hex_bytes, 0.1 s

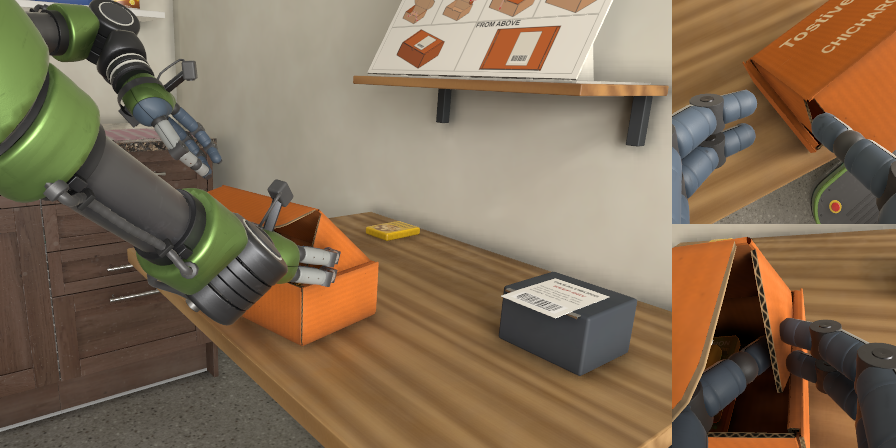R -14 231 676, 57 30 76, 79 6 -61, 0, tips 0 -11 145, 12 5 145, -12 8 145. L -190 136 827, 62 77 14, 8 11 -99, 34, tips 0 26 146, 12 -25 146, -12 -25 146. Base. Camera 1135, 1 26 97, 100 -3 0

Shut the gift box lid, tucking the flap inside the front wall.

800800800800800800FFF80080080080080080080080080084A85781681879B8D3B9E800800800800800800800800800800800800
